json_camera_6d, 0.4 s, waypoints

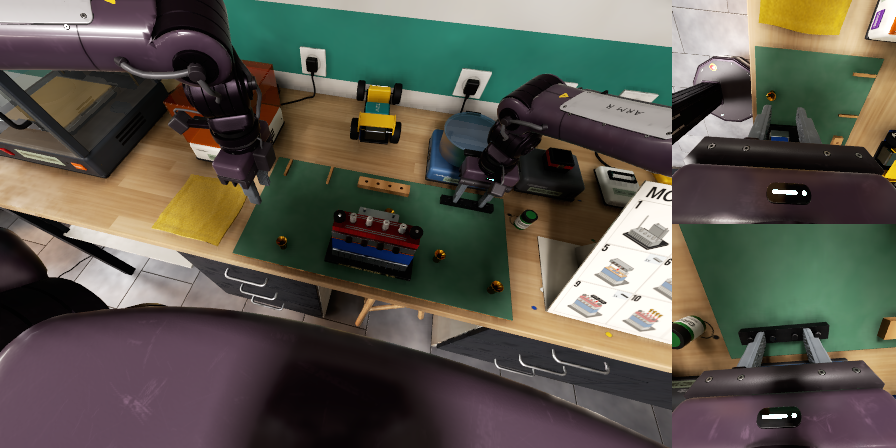R 342 -63 692, 0 51 86, -97 -21 12, 54. L -148 -68 521, 0 51 86, 25 -84 49, 35. Base. Camera 1359, 0 -51 -86
{"right": {"position": [0.342, -0.063, 0.692], "rotation": [-0.242, 0.834, -0.496, -0.970, -0.209, 0.121], "gripper": 0.054}, "left": {"position": [-0.148, -0.068, 0.521], "rotation": [-0.969, -0.212, 0.124, 0.245, -0.835, 0.492], "gripper": 0.035}, "base": [0.000, 0.000, 0.000]}

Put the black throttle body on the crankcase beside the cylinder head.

{"right": {"position": [0.342, -0.063, 0.693], "rotation": [-0.242, 0.835, -0.494, -0.970, -0.209, 0.121], "gripper": 0.030}, "left": {"position": [-0.148, -0.068, 0.521], "rotation": [-0.969, -0.213, 0.124, 0.246, -0.833, 0.495], "gripper": 0.035}, "base": [0.000, 0.001, 0.000]}
